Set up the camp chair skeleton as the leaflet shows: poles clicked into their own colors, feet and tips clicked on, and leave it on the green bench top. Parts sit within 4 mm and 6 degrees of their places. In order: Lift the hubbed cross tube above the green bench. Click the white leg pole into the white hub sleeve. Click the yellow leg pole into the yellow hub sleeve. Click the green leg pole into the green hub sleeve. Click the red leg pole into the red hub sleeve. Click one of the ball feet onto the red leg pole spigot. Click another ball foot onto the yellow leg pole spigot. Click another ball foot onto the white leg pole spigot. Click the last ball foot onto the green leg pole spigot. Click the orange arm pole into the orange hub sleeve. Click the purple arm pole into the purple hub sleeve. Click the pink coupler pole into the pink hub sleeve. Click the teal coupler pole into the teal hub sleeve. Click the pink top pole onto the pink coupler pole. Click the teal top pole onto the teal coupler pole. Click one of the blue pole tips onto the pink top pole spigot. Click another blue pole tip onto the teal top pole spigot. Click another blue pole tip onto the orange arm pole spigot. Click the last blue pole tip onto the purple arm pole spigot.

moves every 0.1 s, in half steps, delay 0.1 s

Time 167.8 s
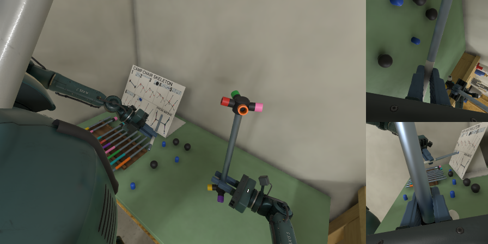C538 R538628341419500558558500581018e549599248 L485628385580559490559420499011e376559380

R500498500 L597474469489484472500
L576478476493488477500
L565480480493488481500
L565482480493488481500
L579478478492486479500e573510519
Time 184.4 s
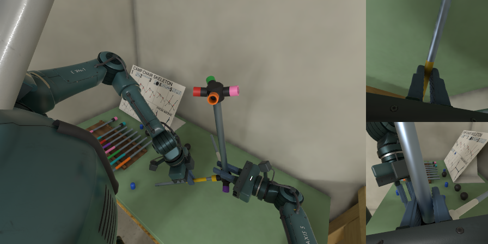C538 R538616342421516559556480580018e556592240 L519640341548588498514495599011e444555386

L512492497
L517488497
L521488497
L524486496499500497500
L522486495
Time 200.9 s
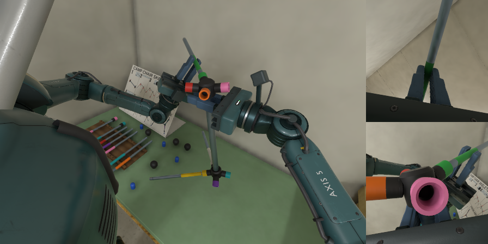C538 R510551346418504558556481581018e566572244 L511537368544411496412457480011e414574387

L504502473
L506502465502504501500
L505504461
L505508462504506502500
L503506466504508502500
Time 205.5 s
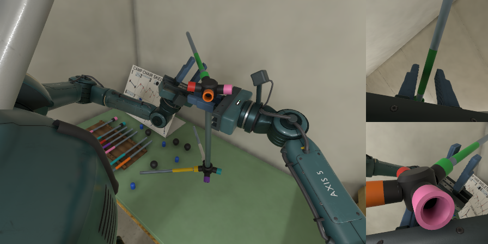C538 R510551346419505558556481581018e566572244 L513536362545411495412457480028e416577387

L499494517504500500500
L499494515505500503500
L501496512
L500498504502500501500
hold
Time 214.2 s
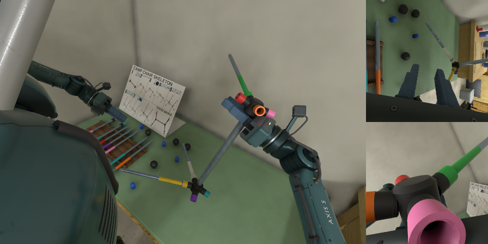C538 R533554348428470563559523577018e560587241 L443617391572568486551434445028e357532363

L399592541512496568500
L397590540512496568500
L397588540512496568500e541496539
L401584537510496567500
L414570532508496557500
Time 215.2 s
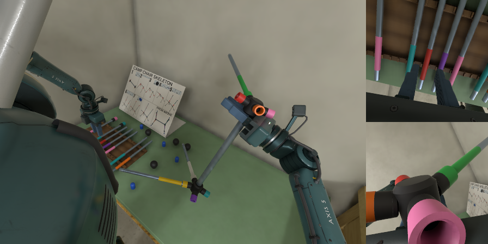C538 R533554348428471563559523577018e560587241 L407647405500600500582501443028e369534375

hold
hold
R504498502500508500500 L500502500
R508498506502518501500 L502502501
R515498510501532503500 L502502501
R521500512499542502500e498510462 L502502501498500499500
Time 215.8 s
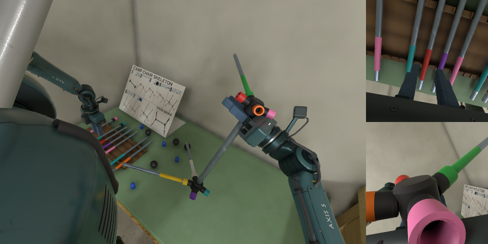C538 R534554349437470572568523569018e559588237 L407647405500600500582500443028e369535375

R525500512499548502500e497508459
R527500513499550502500
R528500511499550502500 L500500500
R524498509499546502500
R519500507501536503500
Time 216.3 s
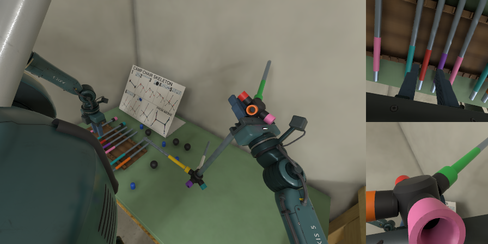C538 R541554352475470592592523533018e558591230 L408648405500600500582500443028e369536375

R514500504501524503500
R508498502499512502500
hold
R500498500
hold
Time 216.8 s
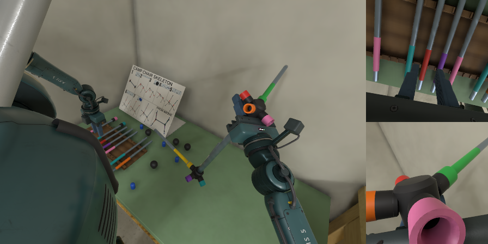C538 R543554353486470594595524522018e558591229 L408648405500600500582500443028e369536375

hold
hold
L500514500
L500530500
L499550497499500502500
L499562497
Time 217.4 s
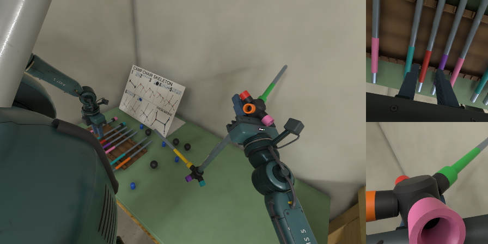C538 R543554353486470594595524522018e558591229 L408652405500600500582500443028e367543375

L498560499
L500548500
L500532500502502501500
L500518500502502501472
L499508502
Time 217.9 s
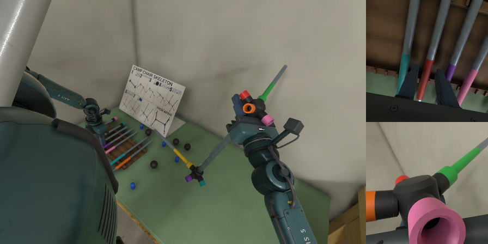C538 R543554353486470594595524522018e558591229 L407664405499600500582501442028e365556373

hold
hold
hold
hold
L500496500
L500484500
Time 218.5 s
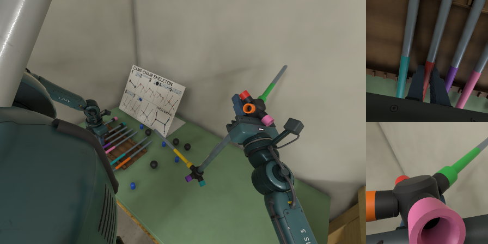C538 R543554353486470594595524522018e558591229 L407665405499600500582501442011e365557373

L501468498498500499500
L508444493495502496500
L522426486494504490500
L548426470484512477500
L576434452473518463500
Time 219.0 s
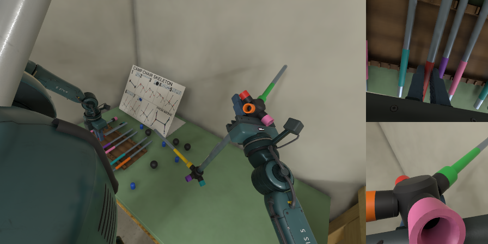C538 R543554353486470594595524522018e558592229 L411652403504600496580494440011e368540375

L594442438467524453500
L602444434466526446500
L605442433466526442500
L606436435470526437500
L604428439476524433500
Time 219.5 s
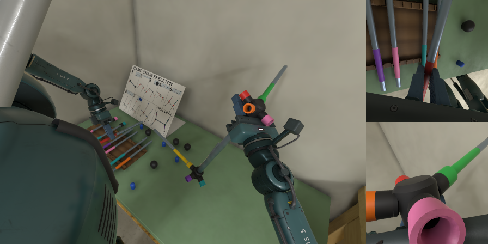C538 R543554353486470594595524522018e558591229 L436636386542583464552445435011e366542374

L600424443480522431500
L596420446482520430500
L591420448484518431500
L584420454486514431500
L575420458488510432500
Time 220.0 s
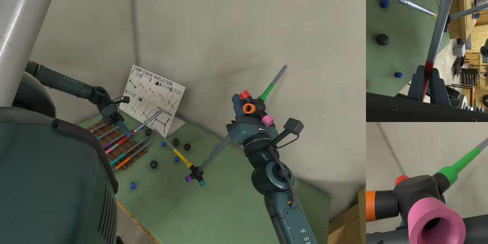C538 R543554353486470594595524522018e558591229 L461616372572538442496419442011e367554374

L571416463491504431500
L570412465492500428500
L569410466492496428500
L566410467492496428500
L561410469491490429500
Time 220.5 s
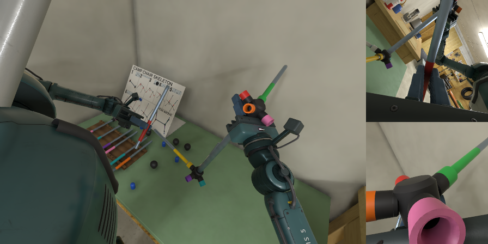C538 R543554353486470594595524522018e558591229 L478595363579488440449431448011e371570374

L559410473489484430500
L555412477485480433500
L551410480483476434500
L547412480482474436500
L542420482484476439500
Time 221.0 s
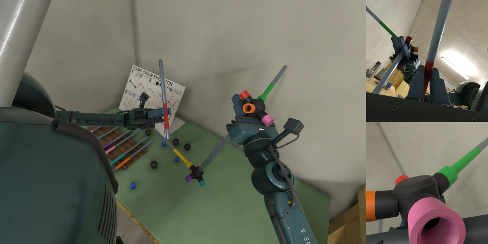C538 R543554353486470594595524522018e558591229 L495569356559431458424471442011e392605362

L533440487487482454500
L522462491491488472500
L509480495496494485500
hold
L500500500
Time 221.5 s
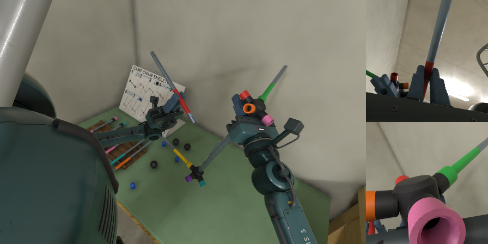C538 R543554353486470594595524522018e558591229 L501557354539413471426489434011e407614354

hold
L501498498
L508492502
L518482504
L531468508500498500500e533494515
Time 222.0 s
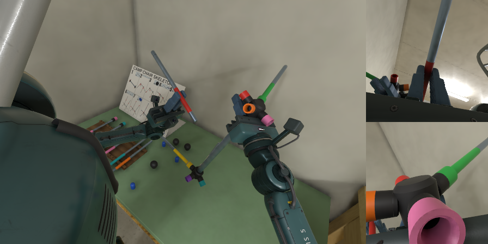C538 R543554353486470594595524522018e558591229 L502556354539413470425489434011e408614355

L543454512e548490521
L555444515498498499500e560486522
L560438518e569482522
L558440517
L555444515
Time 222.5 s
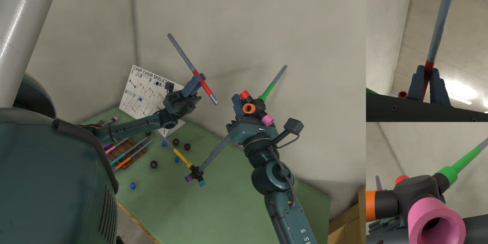C538 R543554353486470594595524522018e558592229 L517541358538412471426490434011e425610361

L547456509500498500500
L539470503
L526488497
L514498493
hold
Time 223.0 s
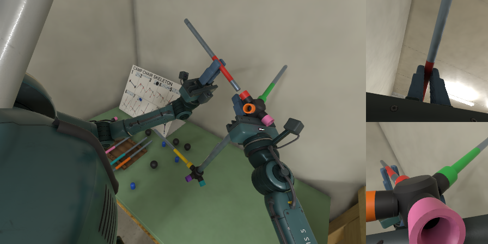C538 R543554353486470594595524522018e558592229 L526534359538412472427490433011e435607361

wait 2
L500500500
hold
L501502498498500499500
L502504496
L504506491
L507508490
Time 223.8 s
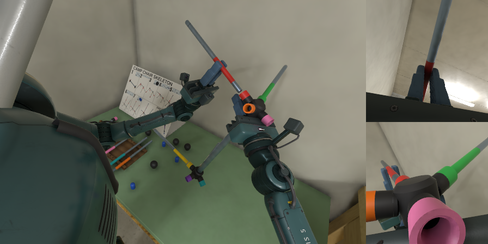C538 R543554353486470594595524522018e558591229 L527535358538412473427489433011e436608360

L506508492
L505506494
hold
L503504495
hold
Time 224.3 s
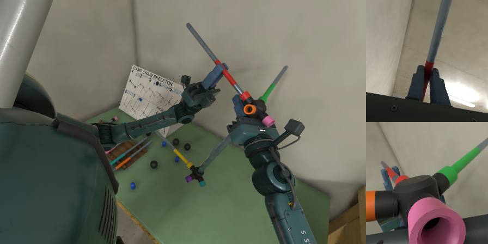C538 R543555352486469594595524522018e557592229 L527536357538411473427489433011e437608359

hold
L504504495502502501500
hold
L503504495
hold
L503502493
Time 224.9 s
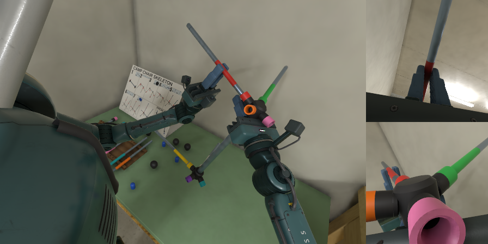C538 R543555352486469594595524522018e557592229 L528536357537411473426490433011e437608360

L503504495
hold
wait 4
L502502492
L501504494
L501506494
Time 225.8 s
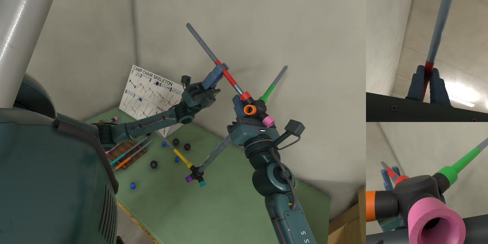C538 R543555352485469594595524522018e557592229 L527536356537411473427490433011e437608359

L502506496
L504506497
L505506498
L506504496
hold
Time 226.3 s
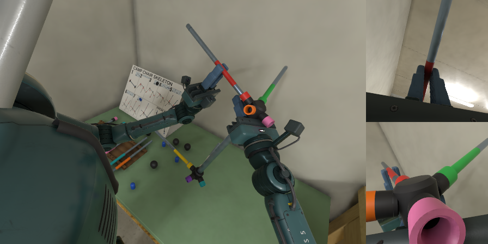C538 R544555352486469594595524522018e557592229 L528536357537411473426490433011e437608359

L506502496
L504502495
L505502494
L503500493
L502500492
L503504495
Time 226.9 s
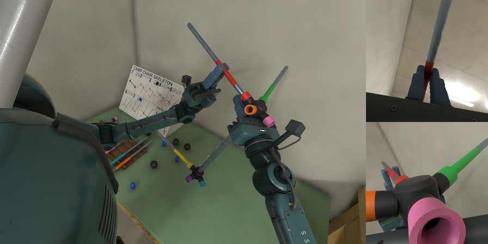C538 R544555352486469594594524522018e557592229 L528536356538412472426490433011e437608360

L502504496
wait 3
L503502493
L502502492
L500502491
L499502493
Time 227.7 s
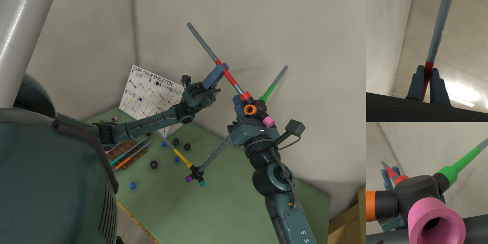C538 R544555352486469594594524522018e557592229 L528536356537411472426490433011e437608359

L503504495
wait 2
L503502495
hold
L501504494
L499504493
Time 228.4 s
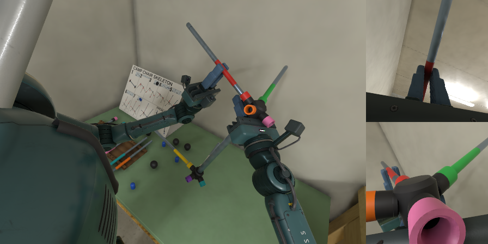C538 R543555352486469594595524522018e557592229 L527536356537411472427490433011e437608359

L499506493
hold
L502506496
L502508496
hold
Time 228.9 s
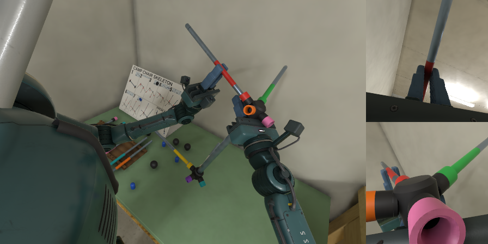C538 R543555352485469594595524522018e557592229 L527536356537411473427490433011e437608359

L504506497
L505506498
hold
L508504497
hold
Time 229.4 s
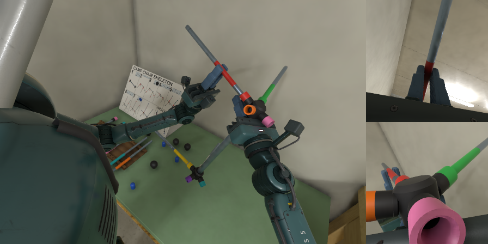C538 R544555352486469594595524522018e557592229 L527536357537411473426490433011e437608359

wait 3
L502504496502500501500
hold
L504504495
L504504495502500501500
L506502496
hold
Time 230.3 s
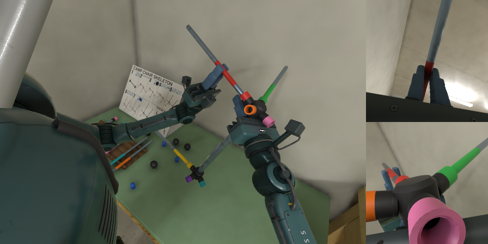C538 R544555352486469594595524522018e557592229 L528536357536411472426491434011e438608359

L504502495
L503504495502500501500
L503504495503500499500
hold
L504502495
L504500495
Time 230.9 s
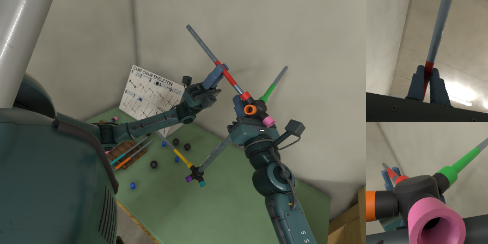C538 R544555352486469594595524522018e557592229 L528536357535411471425492434011e438608359

L505498494
L505498494502500501500
L505498494
L503498493
hold
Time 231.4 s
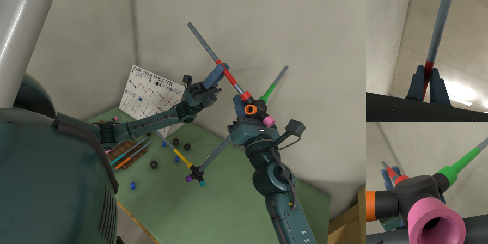C538 R544555352486469594594524522018e557592229 L528535356536411471425492434011e438607360

L500500491
hold
R496498505 L499502493
hold
L500502491
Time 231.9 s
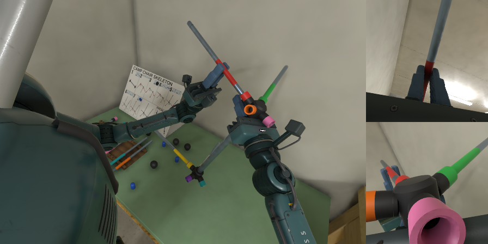C538 R543554352485469594594524523018e557593229 L528535356536411471426492433011e438608359

L500502491
L498502490
L499504493
L498504495
L500506496
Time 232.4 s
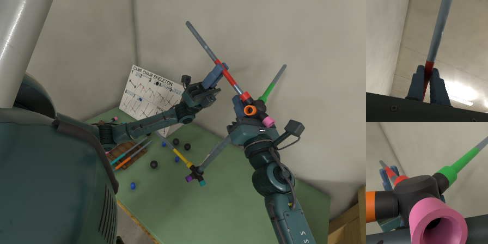C538 R543555352485469594595524523018e557593229 L527535356535411471426492433011e437608359

L501506494
L501508494
L500508496
hold
L503506495
